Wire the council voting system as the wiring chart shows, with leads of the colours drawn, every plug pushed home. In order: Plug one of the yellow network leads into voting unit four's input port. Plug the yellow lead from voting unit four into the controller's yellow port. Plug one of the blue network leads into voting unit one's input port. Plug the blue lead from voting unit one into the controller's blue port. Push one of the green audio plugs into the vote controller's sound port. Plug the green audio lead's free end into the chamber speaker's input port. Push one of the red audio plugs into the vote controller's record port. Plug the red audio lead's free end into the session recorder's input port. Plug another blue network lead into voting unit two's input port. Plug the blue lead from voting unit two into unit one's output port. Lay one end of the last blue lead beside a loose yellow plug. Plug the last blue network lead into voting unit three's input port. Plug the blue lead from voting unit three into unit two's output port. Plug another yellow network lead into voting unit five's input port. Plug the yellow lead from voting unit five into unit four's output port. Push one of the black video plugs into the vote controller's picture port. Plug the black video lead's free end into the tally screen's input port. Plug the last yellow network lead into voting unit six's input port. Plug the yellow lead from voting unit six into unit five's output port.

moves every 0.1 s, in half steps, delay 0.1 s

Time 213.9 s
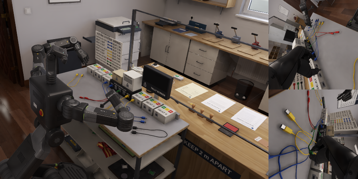C529 R498749626556579525459500591000t513534625i517554626m506545563r489543556l478542551e510707519 L412715731525594523433500574020t515478625i515429625m506457574r490460566l479461560e328680693

R531500453500538500500
R532502452500538500500
R532502452500538500500
R530504450500538500500
R534506448498538499500
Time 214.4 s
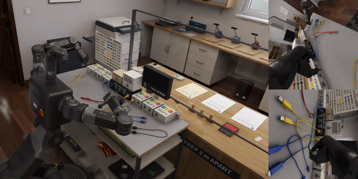C529 R507749613561579504495499600000t513534625i517554626m506545563r489543556l478542551e509708514 L412715731525594523432500574020t515478625i515429625m506457574r490460566l479461560e328680693

R536510447498538499500e496498482
R538516446500538500500
R534528453500538500500
R528546461500536500500
R517554476498528499500
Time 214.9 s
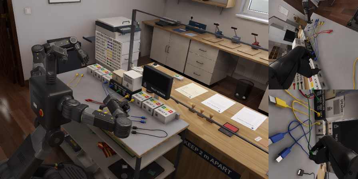C529 R515754601560579485525500597000t513534625i517554626m506545563r489543556l478542551e507710510 L412715731525594523432500574020t515478625i515429625m506457574r490460566l479461560e328680693

R507552487498516499500t506529488
R500538497
R500522497500502500500
R500508497
hold
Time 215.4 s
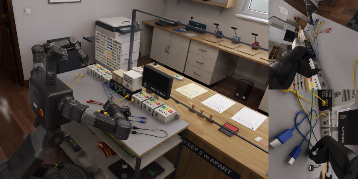C529 R517765598558579478535500594000t512534625i517554626m506545563r489543556l478542551e507715512 L412715731525594523432500574020t515478625i515429625m506457574r490460566l479461560e328680693

hold
Rt506526490i504474488
Rt502512497i501488496
Rt500499500i500501500
hold
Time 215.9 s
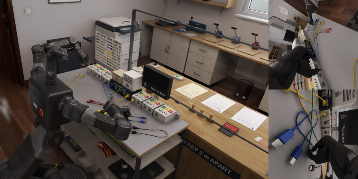C529 R517765598558579479535500594001t512534625i516555627m506545563r489543556l478542551e507715512 L412715731525594523432500574020t515478625i515429625m506457574r490460566l479461560e328680693

Rt500499500i500501500
Rt500499500i500501500
Rt500497499i500503499
Rt502492499i499511498m500500502r500498504l501498502
Rt502489500i498516498m500499507r500499504l501497503
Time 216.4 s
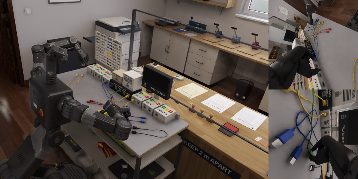C529 R517765598558579479535500594009t513529624i516561626m506545564r490542557l478541552e507715512 L412715731525594523432500574020t515478625i515429625m506457574r490460566l479461560e328680693

Rt502493500i499511499m500499505r500498507l500499504
Rt501498500i499504500l500500503
Ri500499501m500500505r500500504
Rr500500502l501500502
Rm500499503r500500502
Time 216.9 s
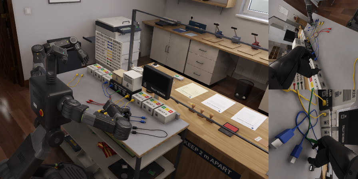C529 R517765598558579479535500594020t514523624i515571625m506543571r490541564l478540556e507715512 L412715731525594523432500574020t515478625i515429625m506457574r490460566l479461560e328680693

Rm500500502l500500502
R500488500r500500501l500500502
R500470500
R501458498
R505454496l501500501e502474494
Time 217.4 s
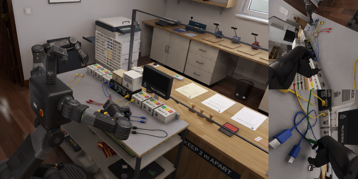C529 R517761598558579479535500594019t514523624i515571626m506543574r490540566l478539559e508713512 L412715731525594523432500574020t515478625i515429625m506457574r490460566l479461560e328680693

R506464495
R505476496
R502490497
hold
hold
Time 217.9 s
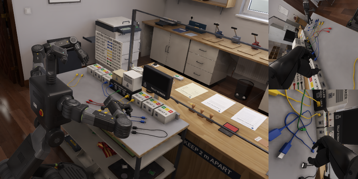C529 R518755598558579479535500594019t514523624i515571626m506543574r490540566l479539560e508710511 L412715731525594523432500574020t515478625i515429625m506457574r490460566l479461560e328680693

hold
hold
hold
R498500499
hold
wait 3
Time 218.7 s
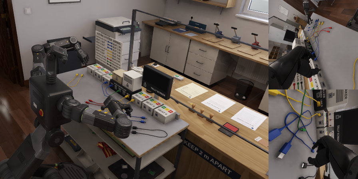C529 R518755598558579479535500594019t514523624i515571626m506543574r490540566l479539560e508710511 L412715731525594523432500574020t515478625i515429625m506457574r490460566l479461560e328680693

R495494504500492500500t501501500i500498500
R492490511500484497500t501506499i500493499m500500499l500500499
R488488516501474496500t501502500i500497500m500501500l500499500
R484486518499468494500t500504499i500496499
R484486518499464494500t500509498i501491498m500500498r500500498l500500498
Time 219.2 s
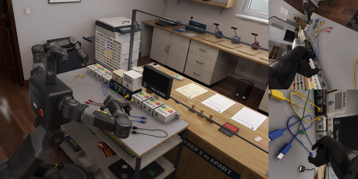C529 R516753602563577488519500598014t515526624i515566625m506544574r490540566l479539559e507709509 L412715731525594523432500574020t515478625i515429625m506457574r490460566l479461560e328680693

R484486518499462494500t500500501i500501500m500500501r500500501l500501500
R486488520501460496500t500497501m500500501r500500501l500500501
R486488520502460494500
R487490518502462494500
R484492518502462494500
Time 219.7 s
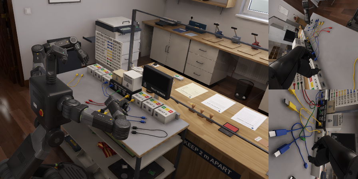C529 R512750608567574510485500599014t515526624i515567625m507544574r490540566l478539560e505708504 L412715731525594523432500574020t515478625i515429625m506457574r490460566l479461560e328680693

R486494520502460494500
R485498521502460494500
R485500521503462495500
R485504524502464497500
R484514526502474497500e506496516
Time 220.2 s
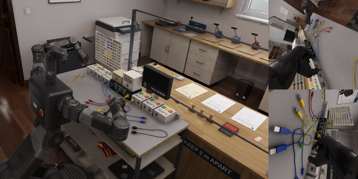C529 R508750615563570533453500588014t515526624i515567625m507544574r490540566l478539560e504707502 L412715731525594523432500574020t515478625i515429625m506457574r490460566l479461560e328680693

R487526522501488498500
R491526513
R497520505
hold
R500502497
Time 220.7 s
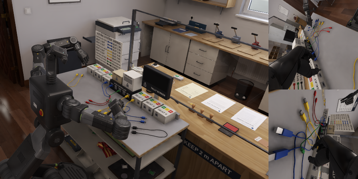C529 R506755618562569537449500586014t515526624i515567625m507544574r490540566l478539560e506708505 L412715731525594523432500574020t515478625i515429625m506457574r490460566l479461560e328680693

hold
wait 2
R503506500499498502500t500501500
R506516502t500506499i500495499m500500499r500500499l501500499
R509528504498498506500t500502500i500499500m499500500r501500500l501500500
R509536504497498508500t500503500i500498500r501500500
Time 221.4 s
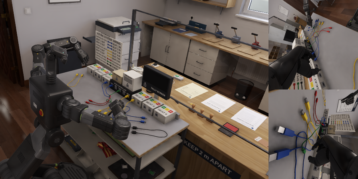C529 R507758619561570537448500585010t515529624i516565625m506544574r490540566l479539559e506709506 L412715731525594523432500574020t515478625i515429625m506457574r490460566l479461560e328680693

R506536502t501508498i501493498m500500498r500500498l500501498
R498530499t500501500i500499500m501500500r499500500l500501500
R492516494t500505499i500495499m500500499r499500499l500500499
R491504491500500500500t499496501i499503501m500500501r500500501l500500501
R493500493t500502500i500499500
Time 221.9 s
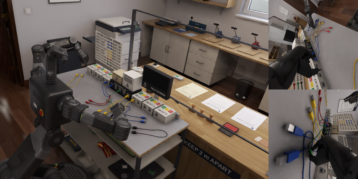C529 R507765619558572537447500585003t515534623i516560624m506544573r490540565l479539559e506711507 L412715731525594523432500574020t515478625i515429625m506457574r490460566l479461560e328680693

Rt501508498i501493498m500500498r500501498l500500498
Rt500497501i500503501m500500501r500500501l500500501
Rr500500501
Rt499493501i499506501
Rt500497500i499505501
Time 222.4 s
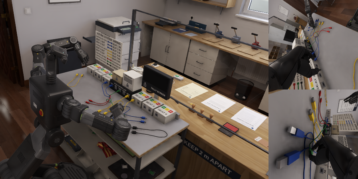C529 R507765618558573537447500585007t515531624i516562625m506544574r490540566l478539560e506711506 L412715731525594523432500574020t515478625i515429625m506457574r490460566l479461560e328680693

Rt500499500i499504501
Rt500501500
hold
R498500499500504500500
R496502499501512498500
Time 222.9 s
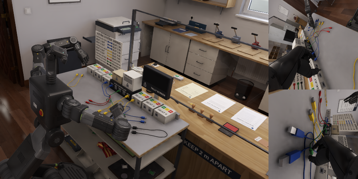C529 R507765618558573536447500585010t515530624i515565626m506544575r490540566l478539560e506711507 L412715731525594523432500574020t515478625i515429625m506457574r490460566l479461560e328680693

R493502500500516497500
R493502500501518496500i500501500
R494502501501514498500
hold
Ri500501501
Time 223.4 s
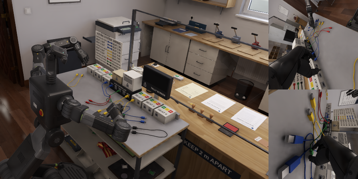C529 R506765618564571530458500591009t515530624i515564625m506544575r490540566l478539560e506715509 L412715731525594523432500574020t515478625i515429625m506457574r490460566l479461560e328680693

hold
hold
Ri500501500
Rt500505500i501493500
hold
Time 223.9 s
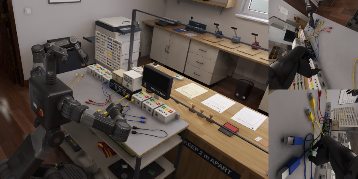C529 R505765618564571530458500591009t515530624i515564626m506544575r490540566l478539560e506715509 L412715731525594523432500574020t515478625i515429625m506457574r490460566l479461560e328680693

Rt500505500i501492499
R500502497498500499500t500505500i501491499
Rt500503499i501493498
Rt501510497i502486496m500500498r500500498l501500498
R502500497t502518494i504479492m500500497r500500497
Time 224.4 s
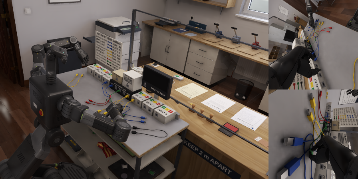C529 R505765619564571529458500591002t515534625i516557627m506544574r490540566l478539560e506715509 L412715731525594523432500574020t515478625i515429625m506457574r490460566l479461560e328680692

Rt502520493i504478491m500500497r500500497l501500497
Rm500500497r500500497
Rm500500497r500500497l501500498
Rm500500497r500500497l500500498
Ri503479492m500500497r500500497l500500498
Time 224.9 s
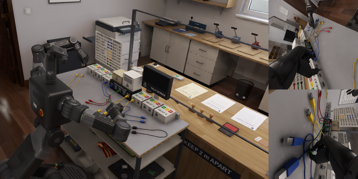C529 R505765619564571529458500591000t513535624i517556626m506544569r490540561l479539556e506715509 L412715731525594523432500574020t515478625i515429625m506457574r490460566l479461560e328680693

hold
Rt503516495i503482493m500500497r500501497l500501498
Rt504518494i504480492m500500497l500501498
R500500497t504521492i504477490m500500497l500501498
R492500494t504523491i504475489m500501498r499501499l500501498
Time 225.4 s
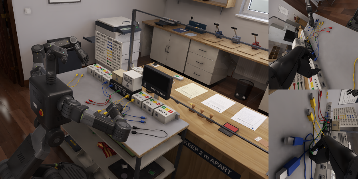C529 R506765619564571529458500591000t513535625i518556627m506544565r490541557l479541553e506715509 L412715731525594523432500574020t515478625i515429625m506457574r490460566l479461560e328680693

R479500488
R468486482t505523491m500501499r500501499l500501499
R464470482t505521493i503478491r500501499
R472456485t504514496i502484494r500501499
R483452490t504512497i501487495r500501499
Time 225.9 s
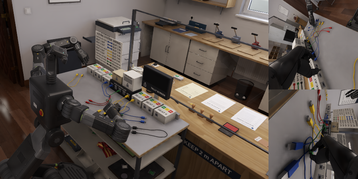C529 R499760615564571529458500591000t512535624i518555627m506545563r490542556l478542551e506714507 L412715731525594523432500574020t515478625i515429625m506457574r490460566l479461560e328680693

R492458494
R495472497
R498486499
R498494499
hold
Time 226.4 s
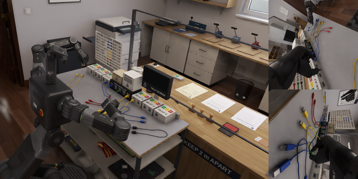C529 R497754615564571529458500591001t512534625i516555626m506545563r490543556l478542551e506712507 L412715731525594523432500574020t515478625i515429625m506457574r490460566l479461560e328680693

hold
hold
R499498502
R498492520502498501500
R499484543502496501500e516496543
R496478571503492502500e520494568
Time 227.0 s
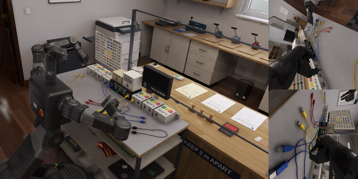C529 R497753619563571530457500590001t512534625i516555626m506545563r490543556l478542551e508712511 L412715731525594523432500574020t515478625i515429625m506457574r490460566l479461560e328680693

R495472590506490502500e520492586
R491468602508490503500e517494593
R492466605507488505500t503516495i502485495e513494593
R492464607507486505500t503513496i502487496e506492595
R493466606508486503500t504515495i503485495e501488592
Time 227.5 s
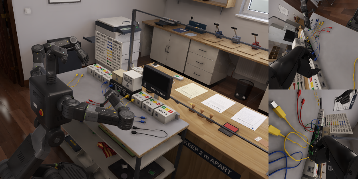C529 R495746645557572539448494586001t512534625i516555626m506545563r490543556l478542551e511710534 L412715731525594523432500574020t515478625i515429625m506457574r490460566l479461560e328680692

R495466607508488503500t504517494i503483493
R499468608507488505500t504519493i503480492
R508470606507488505500t504522492i503479491
R518474599507488505500t504524491i504477490
R529482577t505525491i504476489
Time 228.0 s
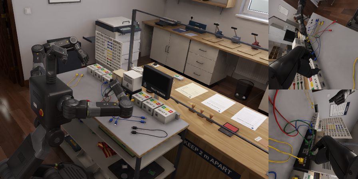C529 R496738673550572548440488579000t511535624i517555626m506545563r490543556l478542551e509705557 L412715731525594523432500574020t515478625i515429625m506457574r490460566l479461560e328680692

R538488554t506524491
R532496528
R521498512
R508498503t507517495i502483493
Rt507512497i501488496
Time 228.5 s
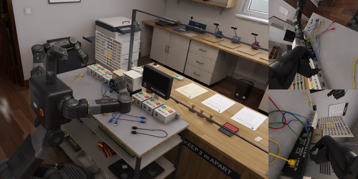C529 R502737682549571550439487578000t510535624i517555626m506545563r490543556l478542551e507704563 L412715731525594523432500574020t515478625i515429625m506457574r490460566l479461560e328680692

hold
hold
hold
hold
R501496496
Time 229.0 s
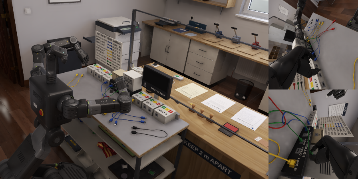C529 R502737682549571550439487578002t513534625i517555627m506545563r490543556l478542551e507704563 L412715731525594523432500574020t515478625i515429625m506457574r490460566l479461560e328680692

hold
R501496496
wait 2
R500498497
R503498500500498500500
R507498505502494501500
R511496508502492501500
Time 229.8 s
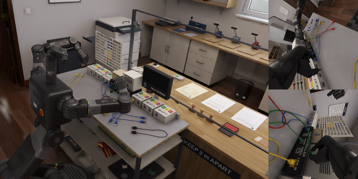C529 R503737682548571551438487577002t513534625i517555627m506545563r490543556l478542551e507704563 L412715731525594523432500574020t515478625i515429625m506457574r490460566l479461560e328680692

R513498507
R511496505t502513496e497494508
R508496506e497494508
R508496506e497496508
R507498505
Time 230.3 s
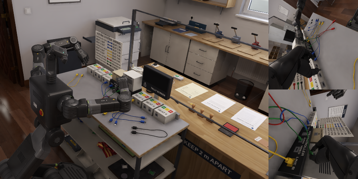C529 R505737685547571552436486576001t513534625i517555627m506545563r490543556l478542551e506703565 L412715731525594523433500574020t515478625i515429625m506457574r490460566l479461560e328680692

R508498503t503515496i502485494
Rt502517495i502482493
R507500500t502519494i503481492
Rt503523492i504479491
Rt503524491i504477490
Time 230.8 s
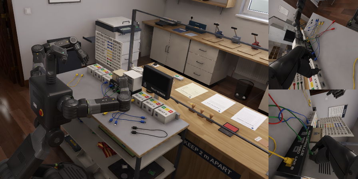C529 R506737685547572552436486576001t513534625i518554626m506545563r490543556l478542551e506703565 L412715731525594523433500574020t515478625i515429625m506457574r490460566l479461560e328680692

Rt504525490i503477489
hold
Rt504524491
hold
R506498499t505531487i506470485
